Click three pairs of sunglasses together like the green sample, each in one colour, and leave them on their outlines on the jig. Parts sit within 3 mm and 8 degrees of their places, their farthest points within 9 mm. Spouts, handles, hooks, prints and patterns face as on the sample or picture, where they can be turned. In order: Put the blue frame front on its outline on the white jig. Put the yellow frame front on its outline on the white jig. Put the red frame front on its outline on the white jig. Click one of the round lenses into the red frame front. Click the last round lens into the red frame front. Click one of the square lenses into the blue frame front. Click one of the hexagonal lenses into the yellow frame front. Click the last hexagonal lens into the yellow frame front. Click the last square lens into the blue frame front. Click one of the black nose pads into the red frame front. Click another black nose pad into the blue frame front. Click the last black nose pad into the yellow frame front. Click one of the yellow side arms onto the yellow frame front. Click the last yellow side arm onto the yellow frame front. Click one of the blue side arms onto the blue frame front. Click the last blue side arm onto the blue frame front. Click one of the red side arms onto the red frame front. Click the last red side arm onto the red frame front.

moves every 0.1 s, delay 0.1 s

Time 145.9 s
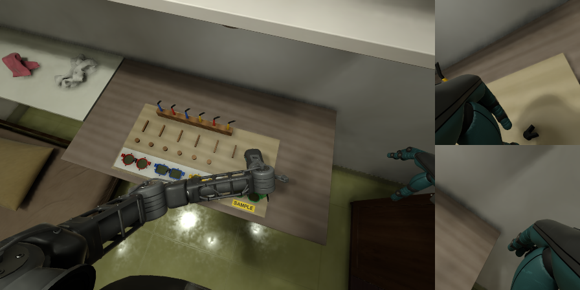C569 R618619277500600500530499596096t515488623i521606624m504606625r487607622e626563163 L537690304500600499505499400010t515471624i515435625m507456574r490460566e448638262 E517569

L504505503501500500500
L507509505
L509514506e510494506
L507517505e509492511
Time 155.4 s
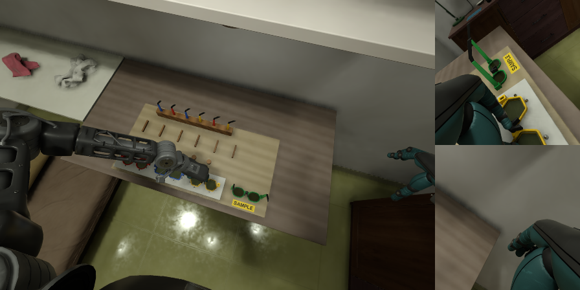C569 R618619277500600500530499596096t515488623i521606624m504606625r487607622e626563163 L480691287499600500404499528010t515471625i515435626m507457574r490459566e386589292 E517569

L498508498
L498509497
hold
hold
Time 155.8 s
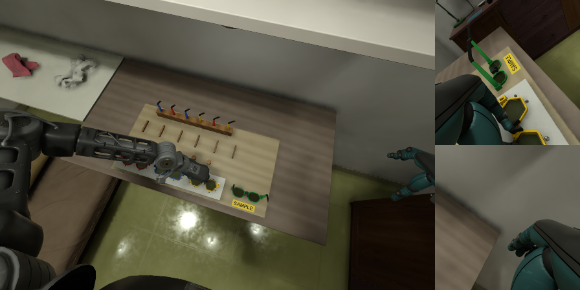C569 R618619277500600501530499596096t515488623i521606624m504606625r487607622e626563163 L481692287501600501404501528009t515471625i515437625m507457574r490459566e386590291 E517569

L496508498
Li499496501
L496507498
L496503499i499495501e502498502
L497498501t500498500i499497501e500495502
L498489501500498501500t500499500i500499501e496492500
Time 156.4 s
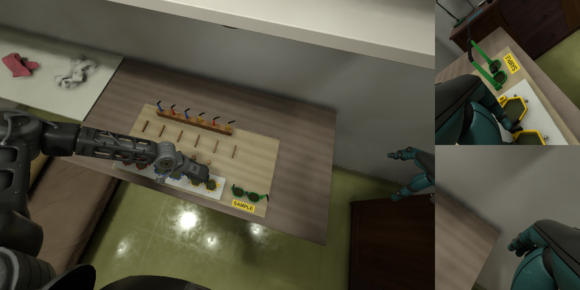C569 R618619277500600501530499596096t515488623i521606624m504606625r487607622e626563163 L480692287500600500404500528010t515471625i515434625m507457574r490459566e386589292 E517569

L501478502500494500500
L504468508500486499500i500502500
L507463516500478499500
L513463527500471498500
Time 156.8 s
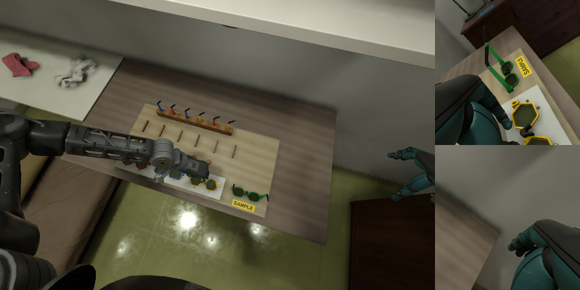C569 R618619277500600501530499596096t515488623i521606624m504606625r487607622e626563163 L481682289500600500401500515009t515470625i515436626m507457574r490459566e383586290 E517569

L518465538501467498500
L523471546501464498500
L525477550502464498500
L526483552502464497500
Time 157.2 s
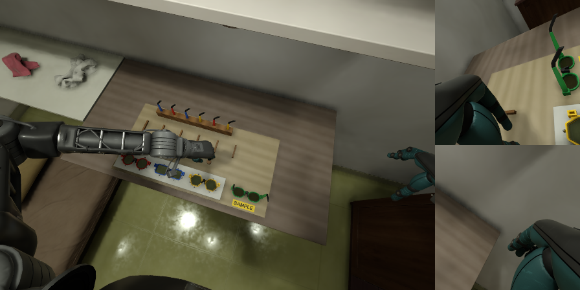C569 R618619277500600500530499596096t515488623i521606624m504606625r487607622e626563163 L489669307502600503406503465009t515470625i515436626m507457574r490459566e381590288 E517569

L527487553502464498500e530519514
L528491553502464498500e537520516
L530493553503464499500e544521517
L529496552503464499500e550521516
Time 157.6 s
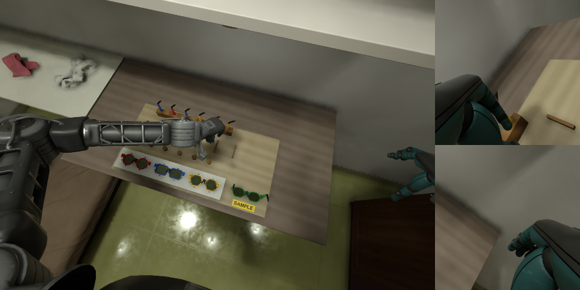C569 R618619277500600500530499596096t515488623i521606624m504606625r487607622e626563163 L500664329502600507434506425009t515470625i515436626m507457574r490459566e394598293 E517569

L529498549503466499500e554518515
L526502540502471500500
L522504529502478500500
L513504515501487500500
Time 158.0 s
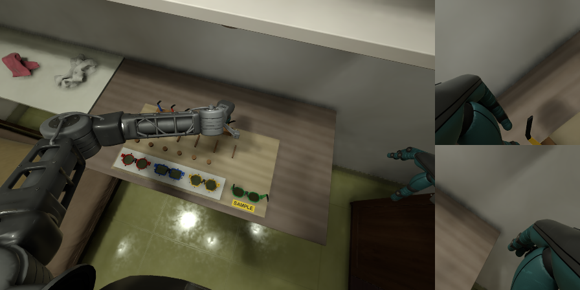C569 R618619277500600500530499596096t515488623i521606624m504606625r487607622e626563163 L509664344500600510466509406009t515470625i515436626m507457574r490459566e410603297 E517569

hold
L500501501
hold
hold
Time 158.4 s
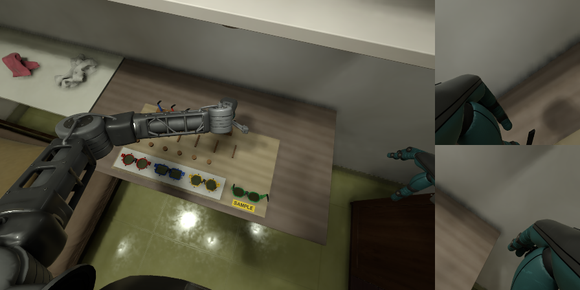C569 R618619277500600500530499596096t515488623i521606624m504606625r487607622e626563163 L512664347499599510473510404009t515470625i515436626m507457574r490459566e416605298 E517569

hold
L500507499
L500515498500501501500
L500522498
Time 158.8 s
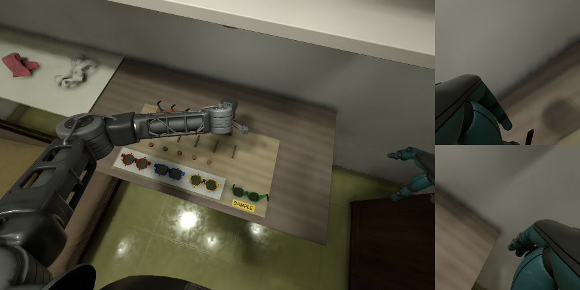C569 R618619277500600501530499596096t515488623i521606624m504606625r487607622e626563163 L512666347499599510473510404009t515470625i515436626m507457574r490459566e417605298 E517569

L500523499
L499522500
L499518500
L500510500e501500500
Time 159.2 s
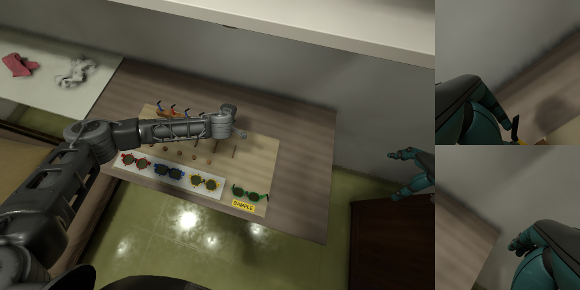C569 R618619277500600500530500596096t515488623i521606624m504606625r487607622e626563163 L512675347499599510472510404009t515470625i515436626m507457574r490459566e418609296 E517569

hold
hold
hold
Lt500495500i501506500
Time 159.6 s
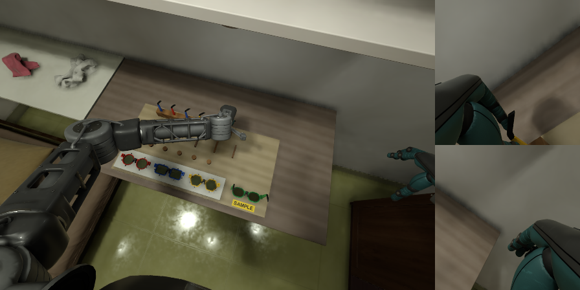C569 R618619277500600500530499596096t515488623i521606624m504606625r487607622e626563163 L512676346499599510472510404009t515470625i515436626m507457574r490459566e419608296 E517569

hold
Lt500495500i501507500
Lt500495500i501507500
Lt500495500i501507500
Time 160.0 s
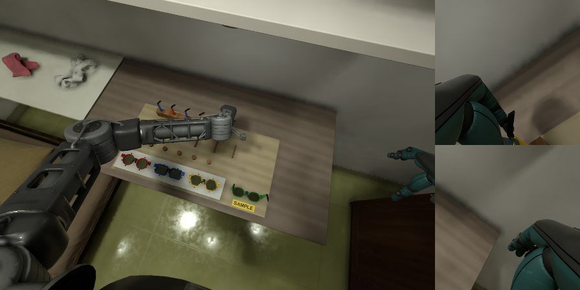C569 R618619277500600500530499596096t515488623i521606624m504606625r487607622e626563163 L512676346499599510472510404000t515465625i516443626m507457574r490459566e419608296 E517569

Lt500495500
Lt500498499i500505499
Lt501492497i501507498m500500498r500500499
L500500500t501491496i501508497m500500497r500500497
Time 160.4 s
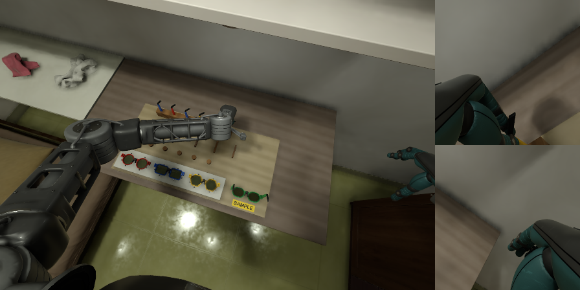C569 R618619277500600500530499596096t515488623i521606624m504606625r487607622e626563163 L512676347499599510472510404000t515463625i516447626m507457574r490459566e419608296 E517569

L500499500t501491497i502509497m500500497
L500493500m500500497r500500497
L500482500m500500497r500500497
L500474500i501509497m500500497
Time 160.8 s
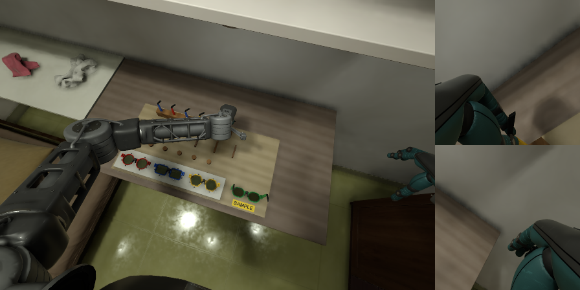C569 R618619277500600500530500596096t515488623i521606624m504606625r487607622e626563163 L511673346499599510472510404000t515462624i517447626m507457569r490459561e418608297 E517569

L501471500m500500497r500500497
L500477500
L500488500m500500497r500499498
hold
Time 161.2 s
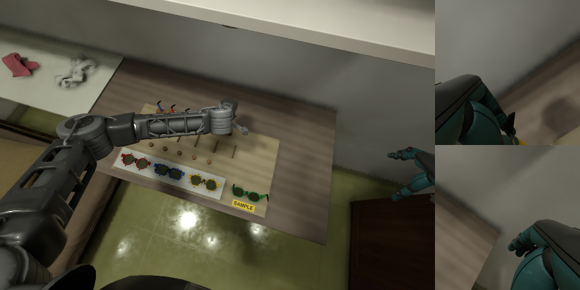C569 R618619277500600501530499596096t515488623i521606624m504606625r487607622e626563163 L512665346499599511472510404000t515462624i517447626m507457567r490459559e417605298 E517569

hold
L501498489500508499500
L501496477500517499500
L497497462500526500500e470490497
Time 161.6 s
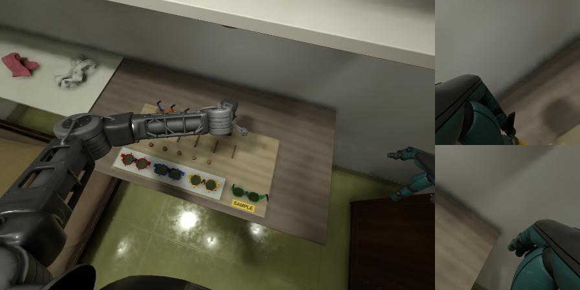C569 R619619277500600501530499596096t515488623i521606624m504606625r487607622e626563163 L512664344500599511466510406000t515462624i517447626m507457565r490458558e415605298 E517569

L494499454500531500500e466487496
L492500449500535500500
L491501447499536500500
L491501447499537499500
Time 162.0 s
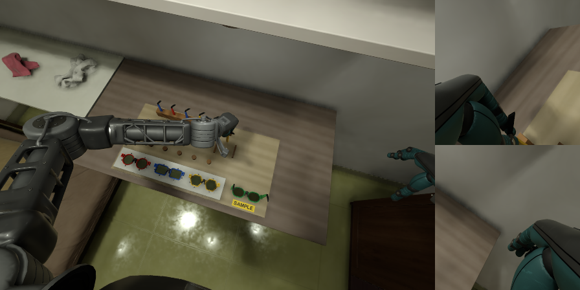C569 R618619277500600500530500596096t515488623i521606624m504606625r487607622e626563163 L510663326504599510430510429000t515462624i517447626m507457565r490458558e403600296 E517569

L491502448500537499500e475480496
L490503448500537499500
L490504448499536500500
L489505449499536500500
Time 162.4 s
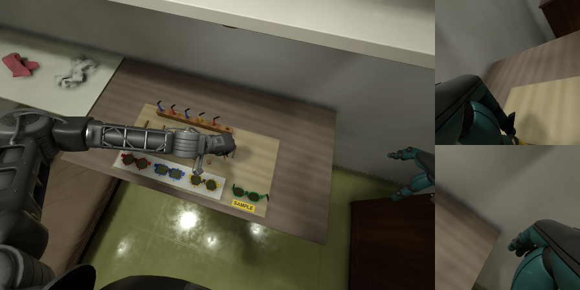C569 R618619277500600501530499596096t515488623i521606624m504606625r487607622e626563163 L506664302510599506403511477000t515462624i517447626m507457565r490458558e391592294 E517569

L490506451499535500500
L491506458499530500500
L493505468499524500500e510477512
L495503481500514500500e508485508
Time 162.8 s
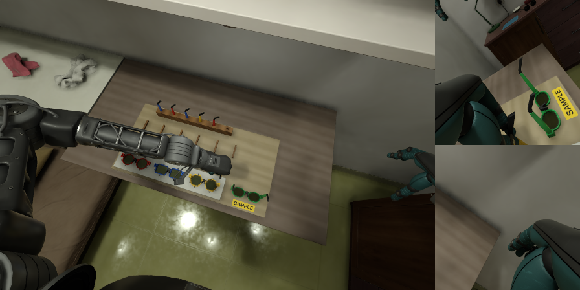C569 R618619277500600500530500596096t515488623i521606624m504606625r487607622e626563163 L502666285511599501402511518000t515462624i517447626m507457565r490458558e392583297 E517569

L498501493
hold
L501500500499500500500
hold
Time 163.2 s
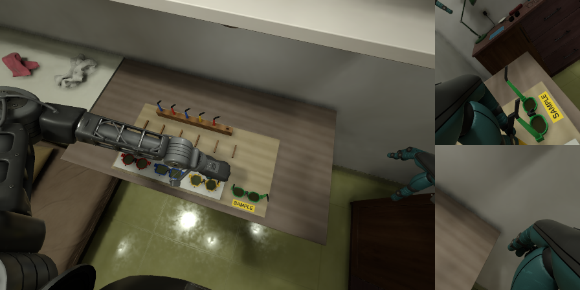C569 R618619277500600500530500596096t515488623i521606624m504606625r487607622e626563163 L501667283511599500403511523000t515462624i517447626m507457565r490458558e393581298 E517569

hold
hold
L499501500
L498502499
L498504497500500501500
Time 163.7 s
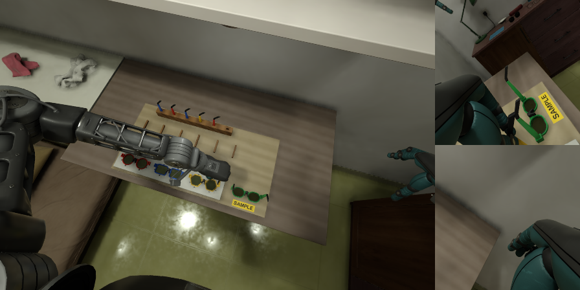C569 R618619277500600501530499596096t515488623i521606624m504606625r487607622e626563163 L501667283512599500403511523000t515462624i517447626m507457565r490458558e393581298 E517569

L498504497
L499504497
L498504498
L498505498
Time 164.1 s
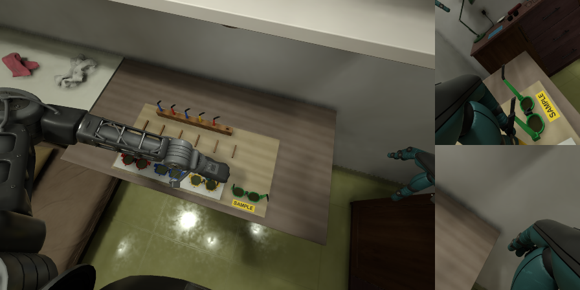C569 R618619277500600500530499596096t515488623i521606624m504606625r487607622e626563163 L500669282511599500403510523000t515462624i517447626m507457565r490458558e393582298 E517569

L499505499
L499505500
L500504500t502492498m500499500r500499499
L500504500
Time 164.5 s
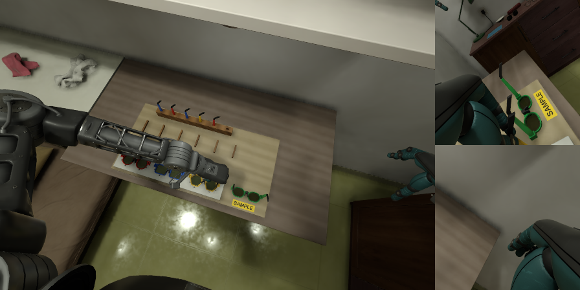C569 R618619277500600500530499596096t515488623i521606624m504606625r487607622e626563163 L500670282511599500403510523000t515462624i517447626m507457565r490458558e393583298 E517569

L500504500
L500505500
L500505500
L500505500
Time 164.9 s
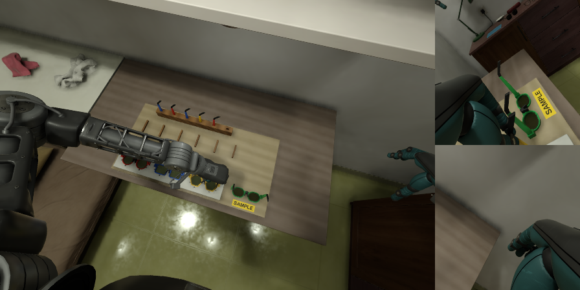C569 R618619277500600500530499596096t515488623i521606624m504606625r487607622e626563163 L500672281511599500403510523000t516462625i517447626m507456565r490457557e393584298 E517569

L500504499
L499504499
hold
hold
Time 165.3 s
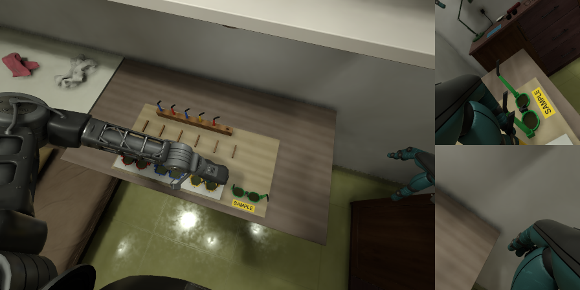C569 R618619277500600501530499596096t515488623i521606624m504606625r487607622e626563163 L500673281511599500403511523000t516462624i517447626m507456565r490457557e394585298 E517569

hold
L499501500
L500500500t501494498i500506498
Lt500498499i500502499
Lt500501500i500499500
Lt500503500i500497500
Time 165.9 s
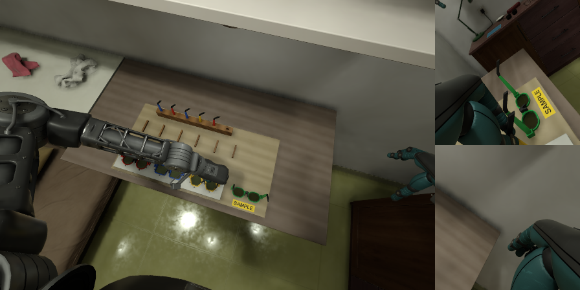C569 R618619277500600500530500596096t515488623i521606624m504606625r487607622e626563163 L500673281511599500403511523000t515463624i516446626m507456565r490457557e394585298 E517569

Lt500505500i500495500
Lt500509500i499489499m500501503r500501504
Lt500505500i499492500m500502504r500501505
Lt500501500i499496500m500502505r500501505
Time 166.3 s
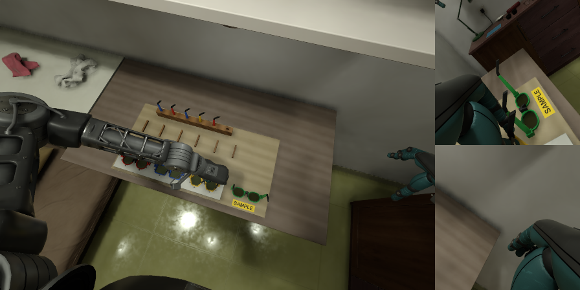C569 R618619277500600500530499596096t515488623i521606624m504606625r487607622e626563163 L500673281511599500403510523004t515468624i516441626m507456565r490458558e394585298 E517569

L500498500m500501504r500501505
L500489500
L500479500500500501500m500500502
L500474501500498502500m500500502
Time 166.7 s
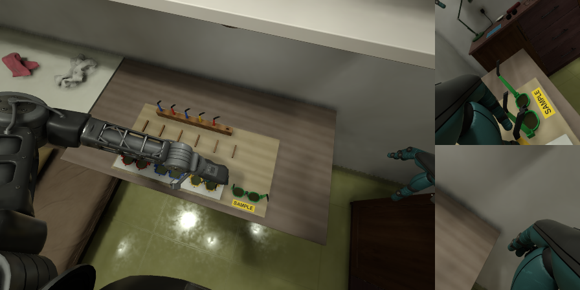C569 R618619277500600500530499596096t515488623i521606624m504606625r487607622e626563163 L500670281511599500403510523007t515469624i515437626m507458571r490459565e393583298 E517569

L500476500500496504500r500500501
L500482497499493507500m499499501
L500488495499491509500m499499501
L500494496499493507500
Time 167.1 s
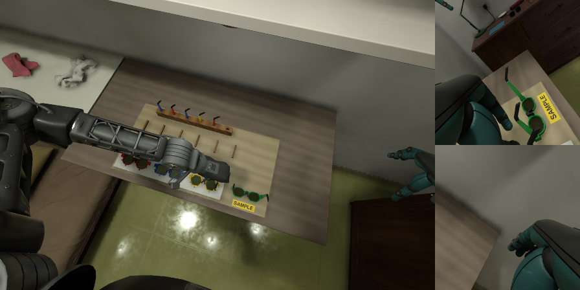C569 R618619277500600500530499596096t515488623i521606624m504606625r487607622e626563163 L500662281504600500401504516007t515469624i515437626m506458573r490459566e392581298 E517569

Lm500499501
Lm500499501
hold
hold
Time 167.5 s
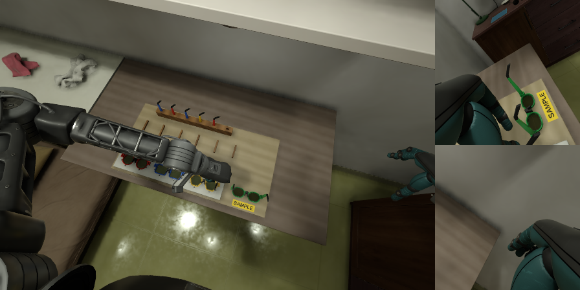C569 R618619277500600500530499596096t515488623i521606624m504606625r487607622e626563163 L500661280499600500401499512007t515469624i515437626m506456574r490459566e393581298 E517569

L498501495t500495500i501506500
L496501491
L494502488500500499500t500495500i501506500
L495502489t500495500i500506500
L495502488t500495500i500506500
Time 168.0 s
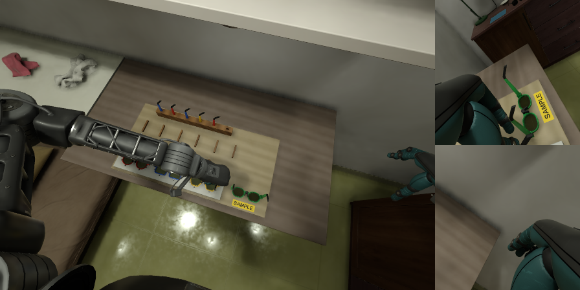C569 R618619277500600500530500596096t515488623i521606624m504606625r487607622e626563163 L498661277499600500401499512000t515464624i516443626m506456574r490459566e391582297 E517569

L495502489t500495500i501506499
L496503493i501503499
L498505497t500495498i501507498r500500499
L500505500m500500497r500500497
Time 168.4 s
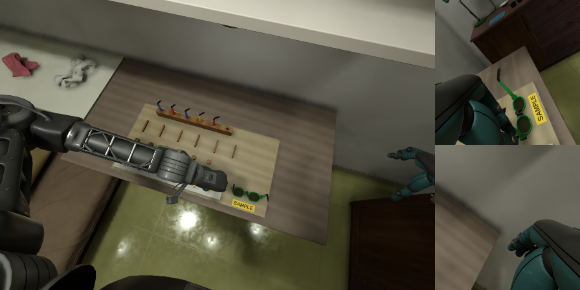C569 R618619277500600500530500596096t515488623i521606624m504606625r487607622e626563163 L496662273500600500401500512000t515460625i517448626m506456574r490459566e389584295 E517569

L501504501
L501503503m500500497r500500497
L502502505t500492497i501507497m500500497r500500498e504497503
L503502506t501492498r500499498
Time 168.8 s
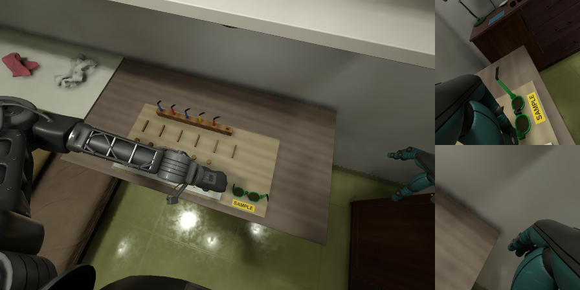C569 R618619277500600500530499596096t515488623i521606624m504606625r487607622e626563163 L497664274500600499401500512000t515460624i517451625m506456571r490459562e390584296 E517569

L504502507t501491498i501506498
L503502506
L502503506m500500499
L501505504
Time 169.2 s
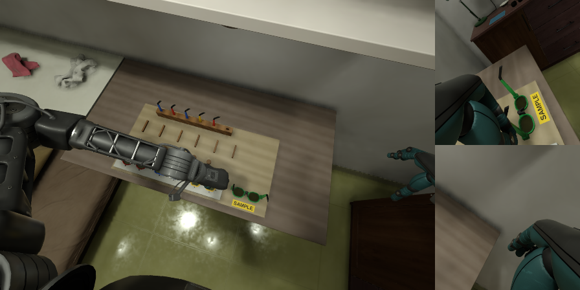C569 R618619277500600501530499596096t515488623i521606624m504606625r487607622e626563163 L498663276500600499401500512000t515459624i517451625m506456569r490458561e391584297 E517569

L500506503
L499508502
L498509502
hold
hold
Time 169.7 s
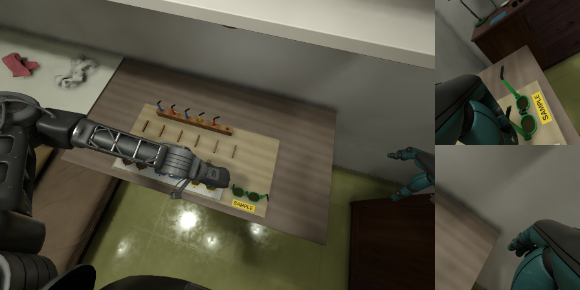C569 R618619277500600501530499596096t515488623i521606624m504606625r487607622e626563163 L499663276501600499401501512000t515461625i517452624m506456568r490458561e392583297 E517569

hold
L499505501t501492497i501504498m500500501
L499502501t501495498i500499500m500500503r500501502
L500501501t500503499i498487502m500500505r500501504
Lt501504499i498486501m500500505r500501505
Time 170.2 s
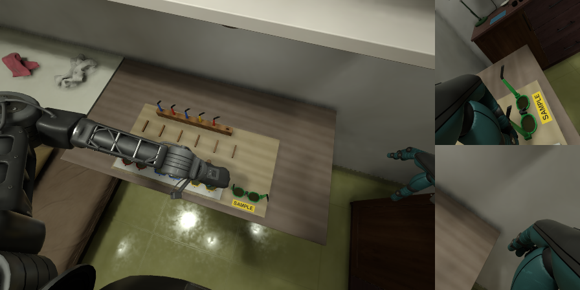C569 R618619277500600500530500596096t515488623i521606624m504606625r487607622e626563163 L499663277500600499401500512000t515463625i518453624m506456570r490459562e392583297 E517569

Li498484501
Lt500503500i498488498
Li500497499
L500498500500499500500t500504500i500498500
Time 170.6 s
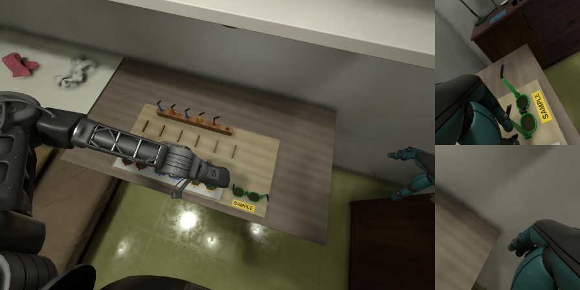C569 R618619277500600500530499596096t515488623i521606624m504606625r487607622e626563163 L499664277500600500401500512005t515467624i515437625m506456574r490460566e392583297 E517569

L499489502500498500500t500503500
L498481507500495500500
L494481523501488499500
L490488540501479498500
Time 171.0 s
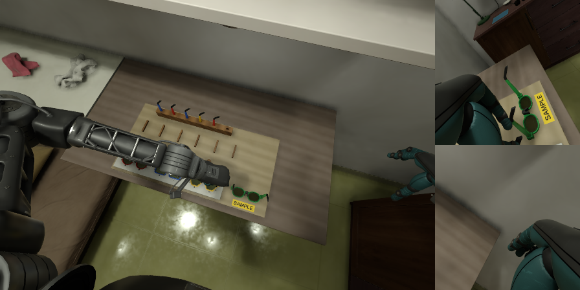C569 R618619277500600501530499596096t515488623i521606624m504606625r487607622e626563163 L498660278500600500400500509008t515470624i516436625m506456574r490460566e390582297 E517569

L486495554501473498500
L484499560501470498500e483499488
L484501563501469498500
L484502563501469498500
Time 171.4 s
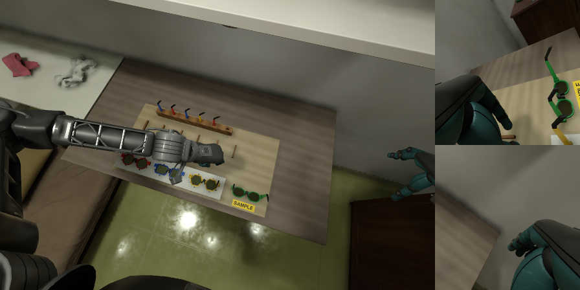C569 R618619277500600500530499596096t515488623i521606624m504606625r487607622e626563163 L493657300502600501404503471008t515470624i516436625m506456574r490460566e382581291 E517569

L484504562502469498500
L484506562502468499500
L484507562502468499500
L485508562503469499500e512510506
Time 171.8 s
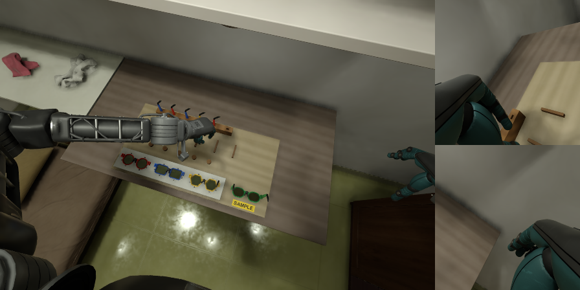C569 R618619277500600500530499596096t515488623i521606624m504606625r487607622e626563163 L486658325503600504426505433009t515470624i516436625m506456574r490460566e382585290 E517569

L486509561503469499500e516509509
L486510558503470500500e520510511
L488511549502474500500e520511510
L491511537502481500500e517509508
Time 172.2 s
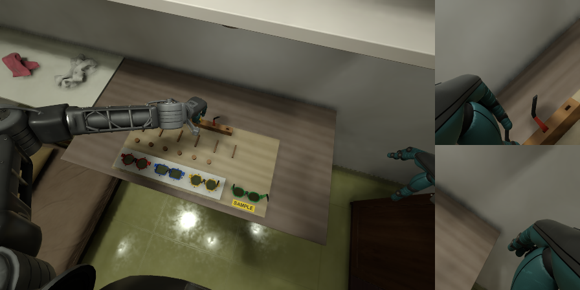C569 R618619277500600500530499596096t515488623i521606624m504606625r487607622e626563163 L481662349501600509460508409009t515470624i516436625m506456574r490460566e389589294 E517569

L495507521501489500500
L499502508
hold
hold
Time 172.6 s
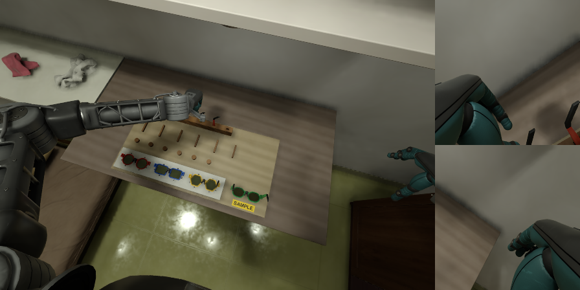C569 R618619277500600500530499596096t515488623i521606624m504606625r487607622e626563163 L479664357500600510473509404009t515470624i516436625m506456574r490460566e391590295 E517569

hold
L501507499501500501500
L501515499
L501523499
L500524500
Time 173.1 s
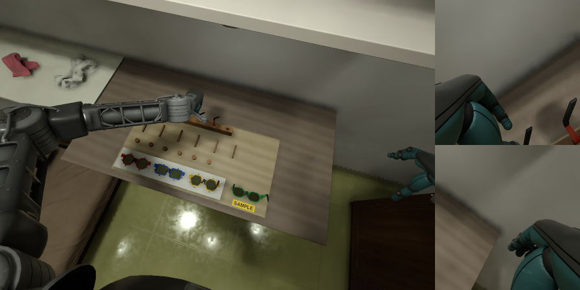C569 R618619277500600500530499596096t515488623i521606624m504606625r487607622e626563163 L479667357500599510473510404009t515470624i516436625m506456574r490460566e392591295 E517569

L500521500
L500517500
L500510500
hold
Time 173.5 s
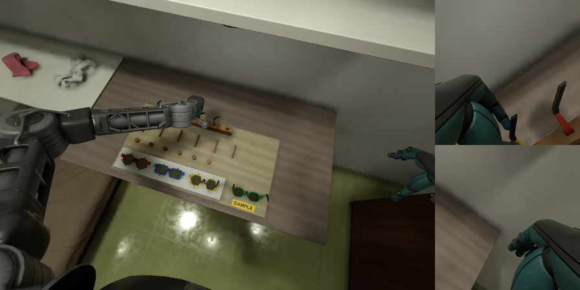C569 R618619277500600500530499596096t515488623i521606624m504606625r487607622e626563163 L479675357500599510473510404009t515470624i516436625m506456574r490460566e394595295 E517569

hold
Lt500495500i500503500
hold
Lt500495500i500503500
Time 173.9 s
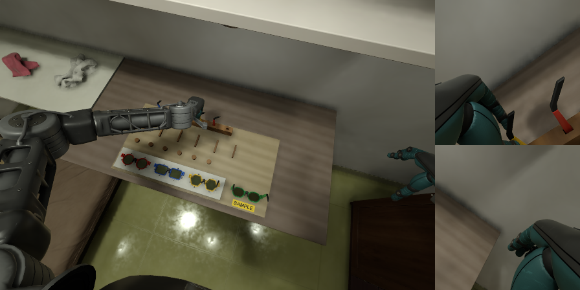C569 R618619277500600500530499596096t515488623i521606624m504606625r487607622e626563163 L479676357499599510473510404004t515466624i516438625m506456574r490460566e395596294 E517569

Lt500496500i500504500
Lt500496500
Lt500496500i500504500
Lt500496500i501504500
